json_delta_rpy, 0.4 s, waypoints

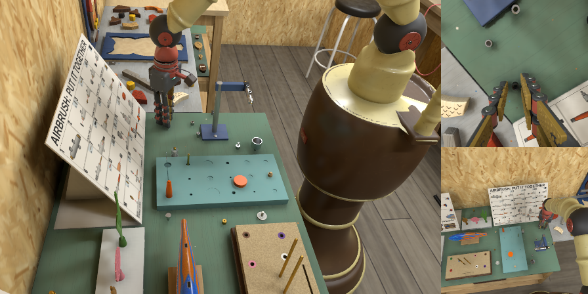R 656 -3 23, 0 -1 -100, 50 86 0, 22. Base. Camera 634 854 713, -13 -72 -68, -99 9 10

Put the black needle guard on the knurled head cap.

{"arm": {"position": {"x": 0.6, "y": -0.4, "z": -0.7}, "grip": 0.06}}
